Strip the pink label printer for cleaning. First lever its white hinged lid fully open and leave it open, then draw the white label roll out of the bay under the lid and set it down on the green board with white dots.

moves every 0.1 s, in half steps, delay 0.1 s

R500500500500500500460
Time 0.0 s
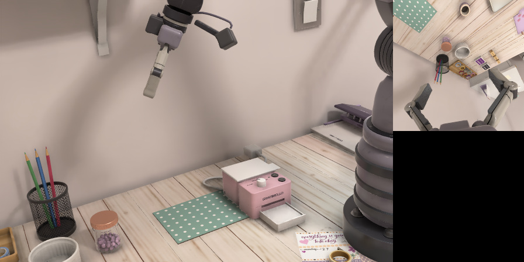C522 R478550428455589500498499400092

R504504506498508499460
R509512515496520498460
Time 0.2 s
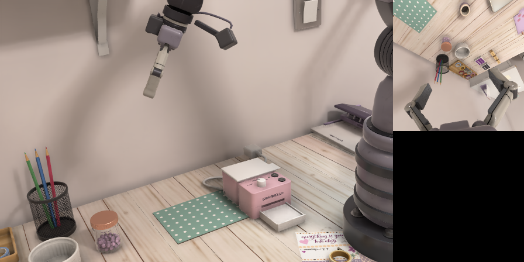C522 R478550429455589500496498400089

R517522525492536498460
R524532535487550500460
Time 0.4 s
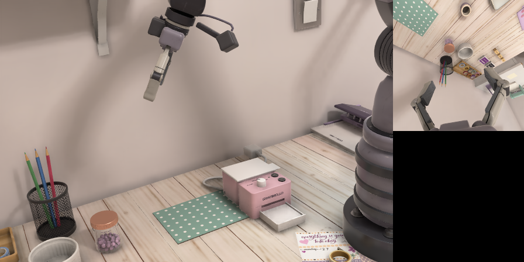C522 R480552431456590503484496401073

R531540543480562500460
R536546547473572501460
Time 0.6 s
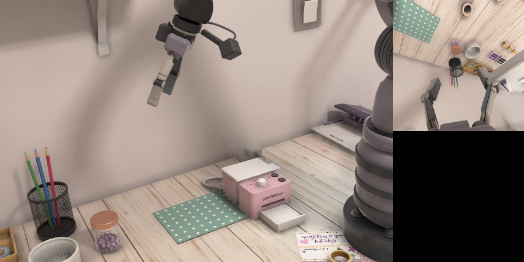C522 R483556436457590507463489408055

R539550549468578503460
R541552550463582505460
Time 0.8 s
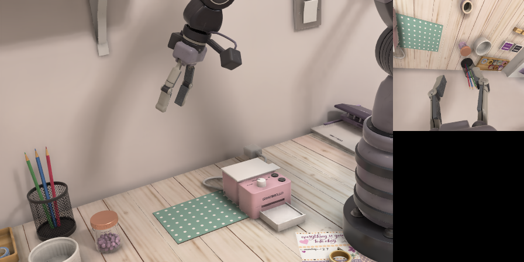C522 R487562441458590508439479424037

R540552551460584506463
R540552551458584505500
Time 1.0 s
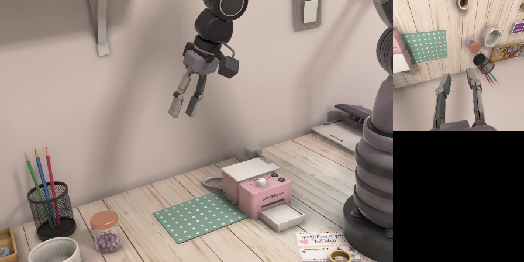C522 R491567446459591508420467450019

R540550551458584505500
R541548554458584505500
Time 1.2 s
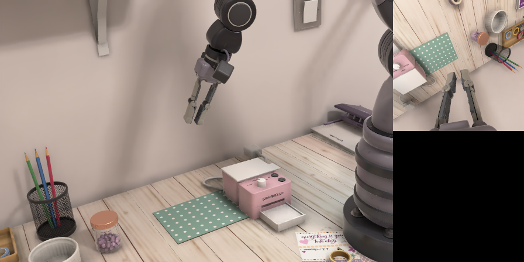C522 R496573452459591507410460482001

R542548552457584502500
R543548550456584500500
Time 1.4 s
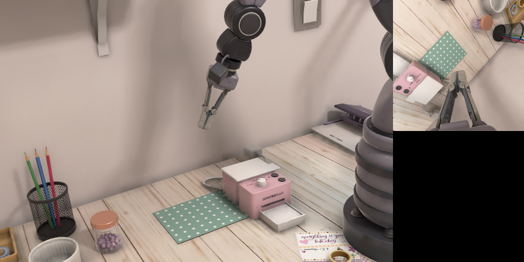C522 R500578457459591504410459517000

R546548549455582497500
R548548548454580494500
